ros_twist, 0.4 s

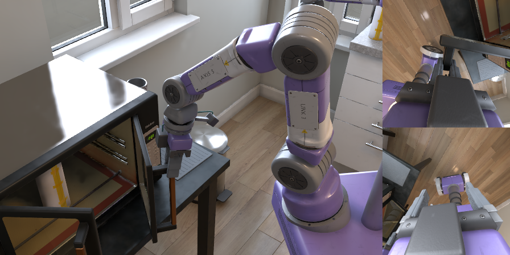R 469 35 358, 0 0 -100, 0 -100 0, 94. L 124 460 272, -2 15 -99, 99 15 0, 19. Camera -653 502 980, 80 -9 -60, -12 -99 0

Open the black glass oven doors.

right_twist: {linear: {x: 0.000, y: 0.000, z: 0.000}, angular: {x: 0.00, y: 0.00, z: 0.00}}
right_gripper: {position: 0.094}
left_twist: {linear: {x: 0.080, y: -0.123, z: 0.000}, angular: {x: 0.00, y: 0.00, z: 0.72}}
left_gripper: {position: 0.000}
